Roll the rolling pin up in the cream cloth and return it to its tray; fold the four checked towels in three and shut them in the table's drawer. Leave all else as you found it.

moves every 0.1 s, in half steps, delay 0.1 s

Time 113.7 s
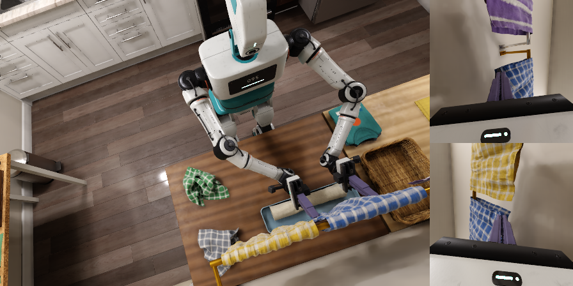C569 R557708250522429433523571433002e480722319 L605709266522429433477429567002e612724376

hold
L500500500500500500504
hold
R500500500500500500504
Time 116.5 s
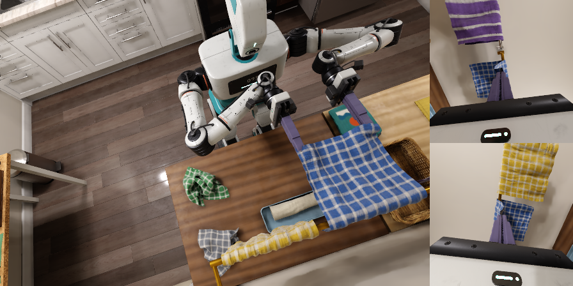C569 R541664298532499405500600499002e462673315 L589664314532499405499400501002e631680413

R486454540523500506500e488414540 L486454542523500508500
R492468531517500506500e492444529 L486458540523500508500
R497488514e497476514 L491472526515500505500
R499500502502500501500 L495490509508500503500
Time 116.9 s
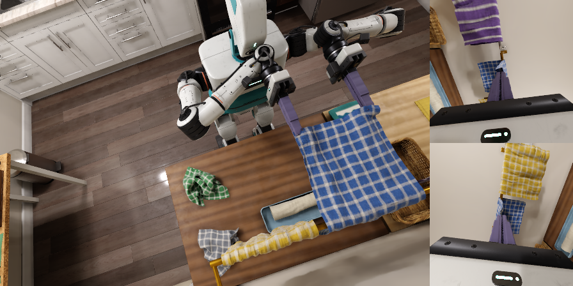C569 R538655305531513406496599512002e460660321 L586653323532515406505401485002e628671414

L500500500
R501500498
hold
hold
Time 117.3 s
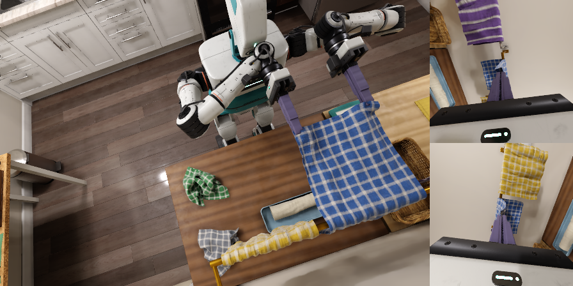C569 R538655305531513406496599513002e460660321 L586653323532517407505402483002e628671414

hold
hold
R501500498
hold
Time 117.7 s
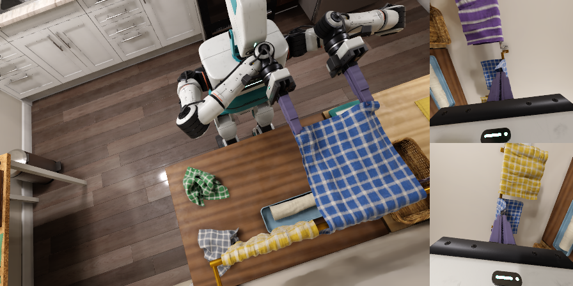C569 R538655305531513406496599513002e460660321 L586653323532517407505402483002e628671414

hold
hold
hold
hold
B498500502
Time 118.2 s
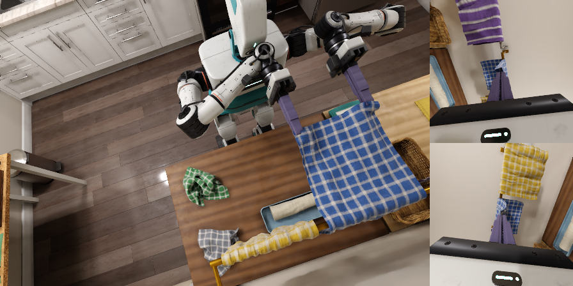C569 R538655305531513406496599513002e460660321 L586653323532517407505402483002e628671414

B488500510
R499500502 B473499523
L499496508 B459499536
R498496512 B449498544
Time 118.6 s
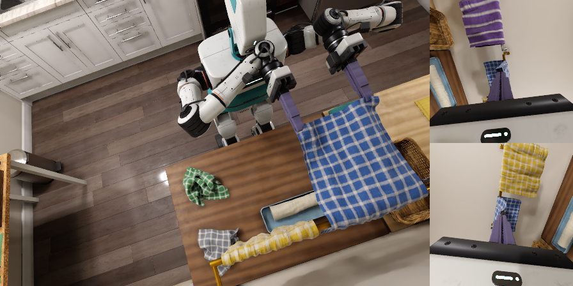C569 R541656313536514408495599513002e462660328 L588654334536518408506402483002e624671432

L500498506 B445498547
L499500502 B447498546
B454498540
B466499529
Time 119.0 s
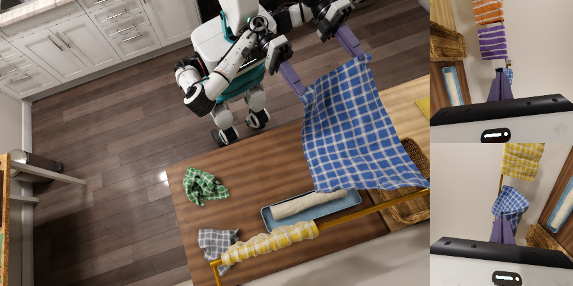C569 R545655343548513413494599511002e466660345 L589653370548517414508401485002e612671470

L500502494 B482499516
R503502492
L503504491
L502502494
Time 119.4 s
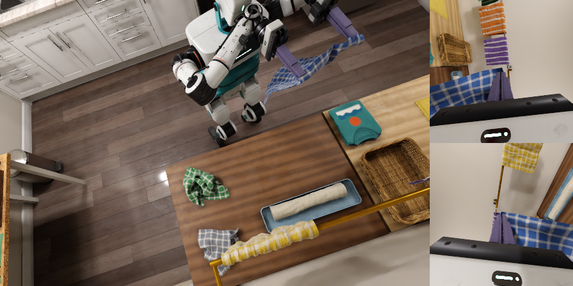C569 R545655351552513415493599511002e466660349 L588653380552517416509402485002e609671477

R499500502
hold
hold
hold
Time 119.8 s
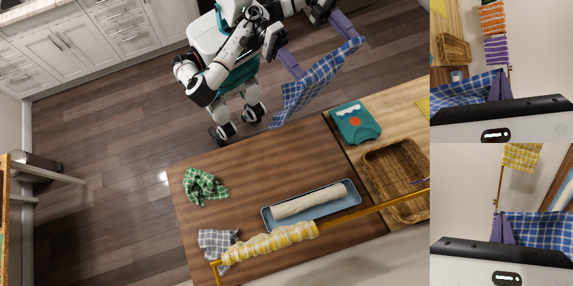C569 R546655350552513415493599511002e466660348 L588653379552517416509402485002e609671477

hold
hold
hold
R505504474502504501500e485488501 L509506461500506500500
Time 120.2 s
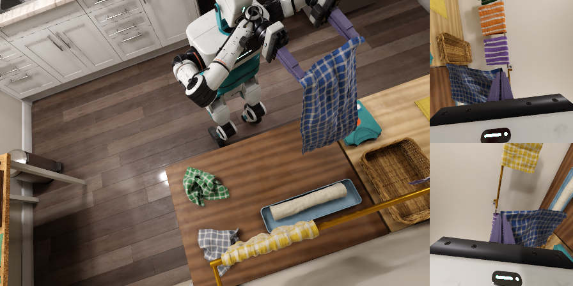C569 R546656350552513415493599511002e466660349 L588653379552517416509402485002e609671477

R507506449502510501500e472476503 L520512422500510500500
R507510437502512501500e468472506 L524518405500512500500
R508510439502512501500e471474509 L523516408500512500500
R507508443504512501500e478474514 L520514416498512499500
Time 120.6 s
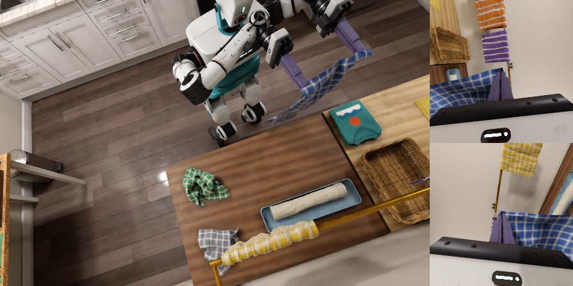C569 R547657340545514412494599513002e460655350 L592656363546518413508402484002e610674470

R507508443504510501500e489484509 L521514420498512499500
R509510444502510501500 L520514422500514500500
R508512446502512501500 L519514426500514500500
R511512449502512501500 L517514432498512499500
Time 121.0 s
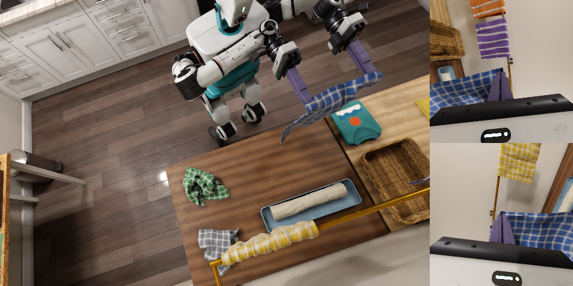C569 R549659327537516409494599515002e460654350 L597659346538518409507402483002e611678463

R513512450502510501500 L517514438498510499500
R513512450500506500500 L516514440498508499500
R514514448 L518516441
R517516444e499514489 L518516441
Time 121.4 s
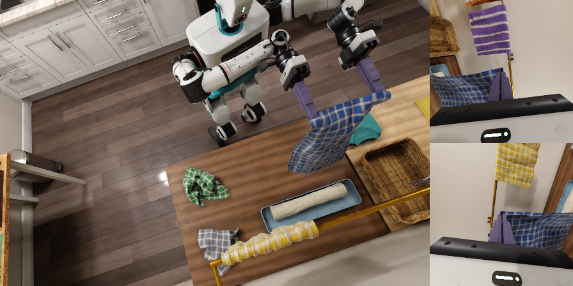C569 R552662316531517407495599516002e462657349 L601662332531517407505402484002e610681456

R519516443498500499500 L518516443
R519516445 L519518445498500499500e490506463
R518516447e506530483 L518518447e488504466
R516518448498498499500e506530483 L517516451
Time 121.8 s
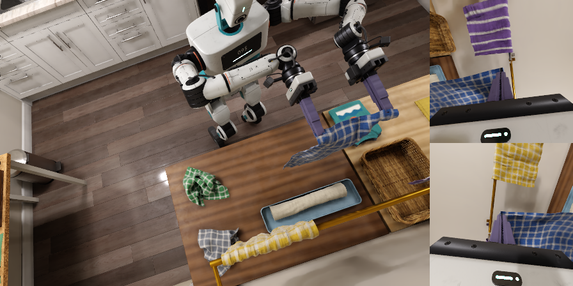C569 R556665304531516406495599516002e463662346 L605666320531517406505401484002e608682448

R514516452e504522489 L514516454498500499500
R514514458498500499500e504516493 L511514462
R512512466498500499500e506512496 L510510470
R508508477 L510506478498500499500
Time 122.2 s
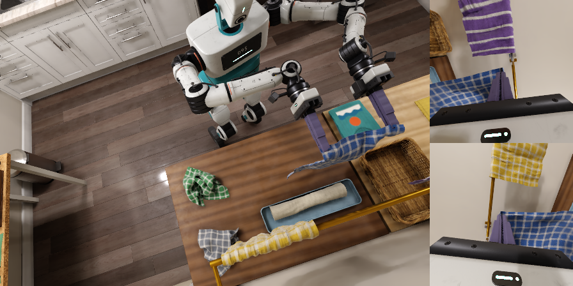C569 R559669294531515406495599514002e464666344 L608669310531516406505401485002e606683441

R505504487498500499500 L505504485
R502502494 L502502494498498499500
hold
R500500500
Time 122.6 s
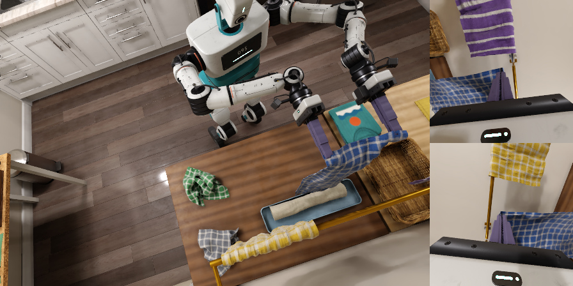C569 R560670291531514406496599513002e465667344 L609670307532514406504401486002e605684440

hold
hold
hold
hold
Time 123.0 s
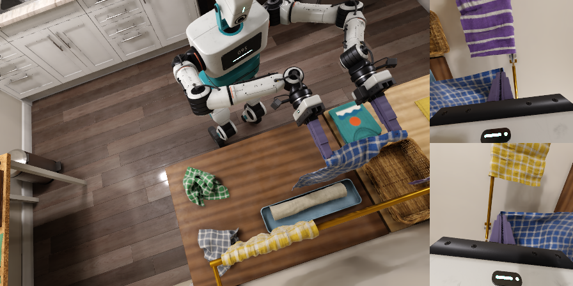C569 R560670291531514406496599513002e465667344 L609670308532514406504401486002e605684440

hold
hold
hold
hold
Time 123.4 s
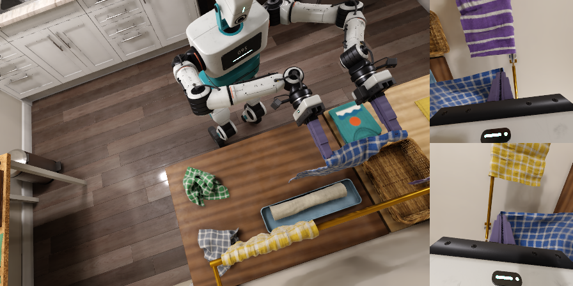C569 R560670291531514406496599513002e465667344 L609670308532514406504401486002e605684440

hold
hold
hold
hold
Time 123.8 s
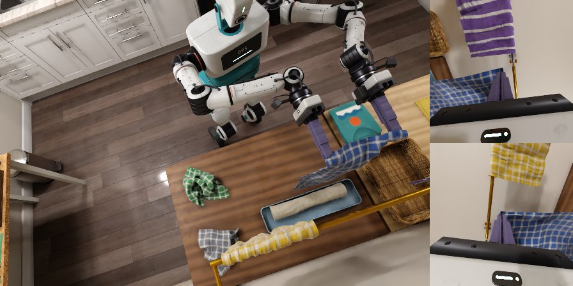C569 R560670291531514406496599513002e465667344 L609670308532514406504401486002e605684440

hold
hold
hold
hold
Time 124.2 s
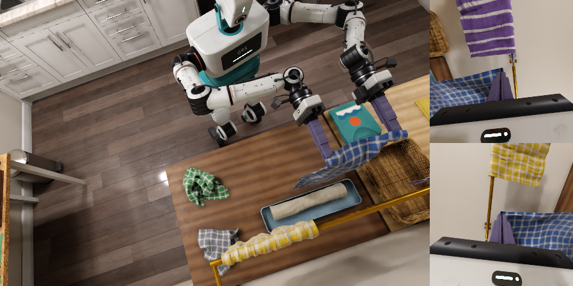C569 R560670291531514406496599513002e465667344 L609670308532514406504401486002e605684440

hold
hold
hold
hold
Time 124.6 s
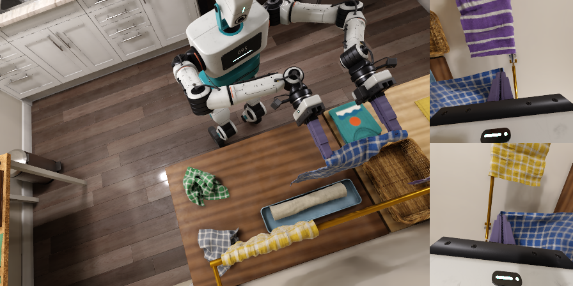C569 R560670291531514406496599513002e465667344 L609670308532514406504401486002e605684440

hold
hold
hold
hold
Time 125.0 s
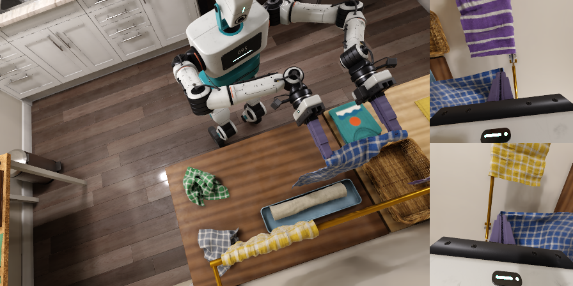C569 R560670291531514406496599513002e465667344 L609670308532514406504401486002e605684440

hold
hold
hold
hold
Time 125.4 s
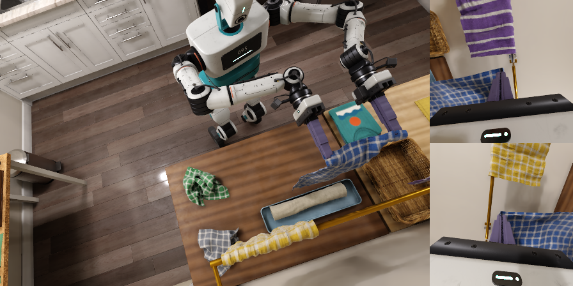C569 R560670291531514406496599513002e465667344 L609670308532514406504401486002e605684440

hold
hold
R500502500502500501500 L500502500
R498516506506500502500 L498516506506502502500
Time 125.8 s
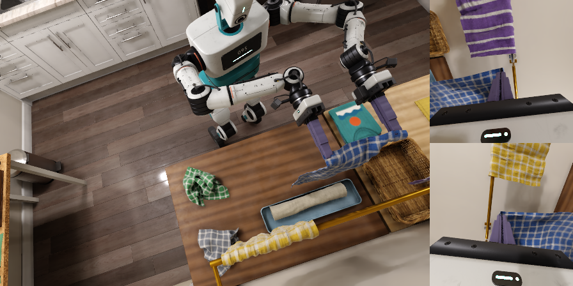C569 R560670291531514406496599513002e465667344 L609670308532514406504401486002e605684440

R496530511511500504500 L497532509511502504500
R495538515515500505500 L495538515515500505500
R494538517515500505500 L494538519517500506500
R493538521515500505500 L493536521515500505500
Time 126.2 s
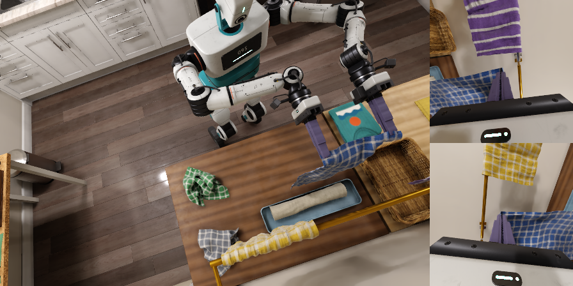C569 R559676294531523408493597522002e465668343 L608677310531523408507403478002e606684442

R492538523515500505500 L492538523515500505500
R493538527517500506500 L491540526517500506500
R490538530517500506500 L489538532517500506500
R489538538517500506500 L487536538517500506500
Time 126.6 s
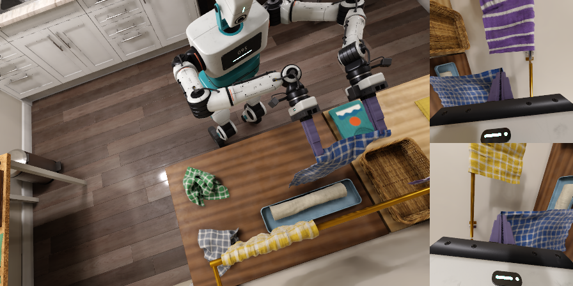C569 R558685299530535411489594533002e464670342 L606685315530535411511406467002e607684445

R486538542519500506500e498498499 L488536540519500506500
R485538544519500506500e499496502 L486538542519500506500
R485538544519502506500 L485540544519500506500e506492521
R485540544519502506500 L484542545521500507500
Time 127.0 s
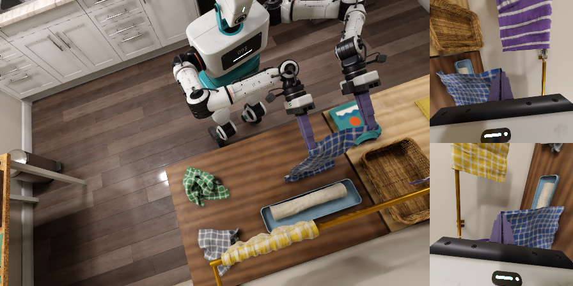C569 R554693308528547417485588545002e464670342 L603693324528547416515412455002e609683449

R486542546521500507500 L484542547523500508500
R485546550523500506500 L483546549523500508500
R483548549523500508500 L483544549523500508500
R482546551523500508500 L484546552523500508500
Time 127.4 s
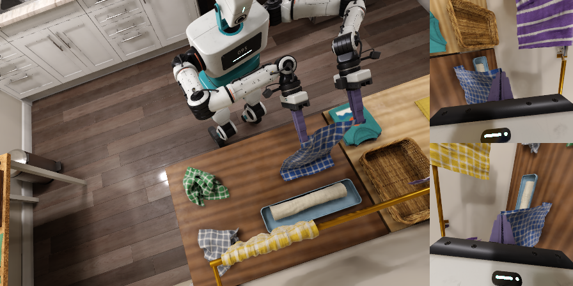C569 R551702319525561425481579558002e465672342 L600703335525561425520421442002e610683453

R483544549521500507500 L485544550521500507500
R491528533513500505500 L490528530513500505500
L497510509
hold
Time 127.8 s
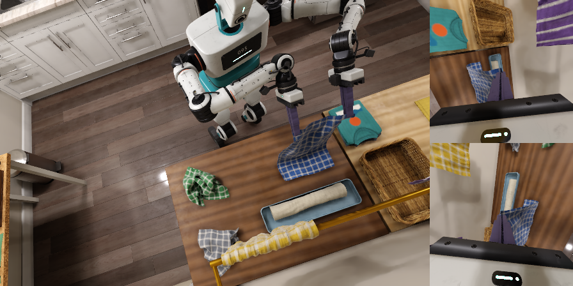C569 R548710327523571433478571567002e466674341 L597710343522571433523429433002e611683455

L500500500
R500500500
hold
hold
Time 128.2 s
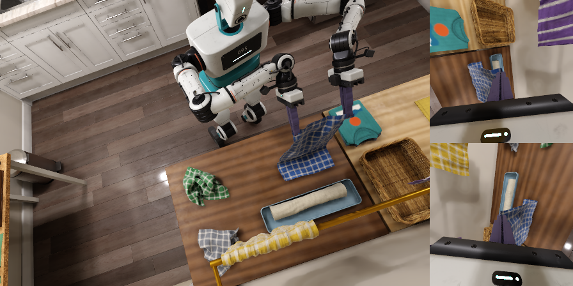C569 R548710327523571433478571567002e466674341 L597710343522571433523429433002e611683455

hold
R490522518509500503500e494498498 L492522518509500503500
R479544535519500506500e488492498 L485544537520500505500
R474552544523500508500e489498496 L482552547523500506500
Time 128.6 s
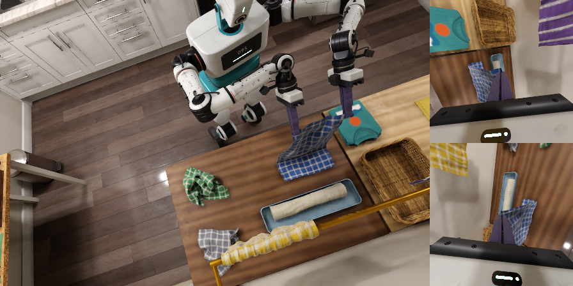C569 R547713329522574436476567570002e464673341 L596713346521574436524433430002e611684455

R474552544523500508500e492510493 L479554548523500508500
R476554547523500508500 L479556548523500508500
R477556549523500508500 L479556548523500508500
R477556549523500508500 L479554548523500508500e502504505
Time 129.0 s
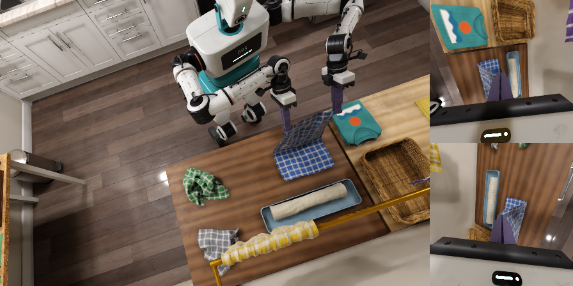C569 R541725339517584449473554580002e463677339 L592725356517585449527447420002e611686456

R477556549523500508500 L478556552523500508500e502506505
R474558552525500508500 L477558555525500508500e502508505
R474562559526500509500 L474562557526500509500
R473562560526500509500 L474562559525500508500
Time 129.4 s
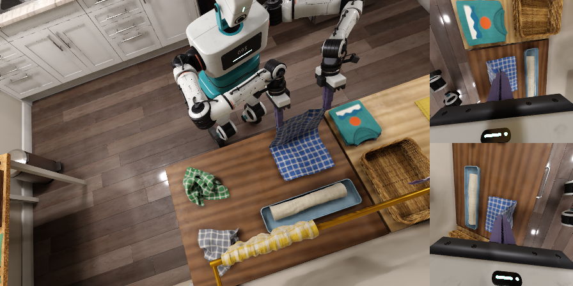C569 R536737350512593465470537588002e463684337 L587737368512593465530463412002e612687458

R474562559525500508500 L473562560525500508500
R477560555525500508500 L476560557526500509500
R481560550525500508500 L481558550525500508500
R485558544523500506500 L483558543523500508500
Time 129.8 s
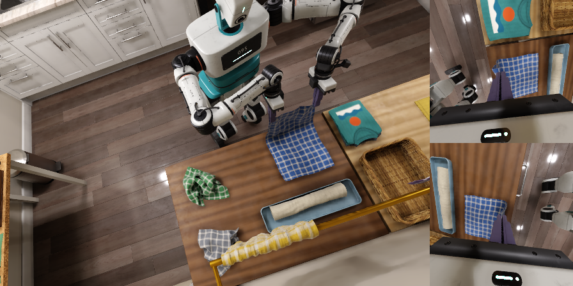C569 R530751363506598482468519593002e463693335 L581751380506598483531482407002e613692458

R487556538521500505500 L488556536521500507500
R490548528519500506500 L490548528519500506500e499512489
R494540517517500506500 L494540519517500506500e497508484
R501528496515500505500 L501528496515500505500
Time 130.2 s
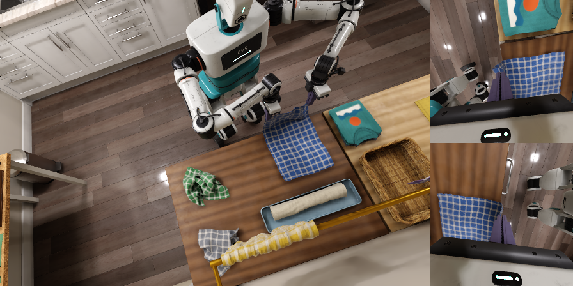C569 R528762370501600498468503595002e462701334 L579762388500600498532498405002e613695455

R507518475513500505500 L508518475514500503500
R514512458514500503500 L514512458514500503500
R517512451512500502500 L515512450511500504500
R517514451509500503500 L517514451509500503500
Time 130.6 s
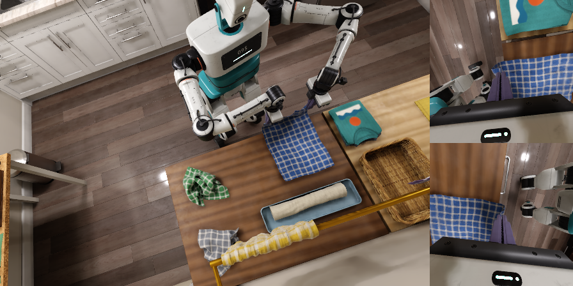C569 R530766364498600508468491594002e461705334 L580766382497600509532509406002e609697444

R516520455509500503500 L516520455508500503500
R514524458508500503500 L514526458508500503500
R512528460508500503500 L512528458508500503500
R510530463508500503500 L513530462508500501500
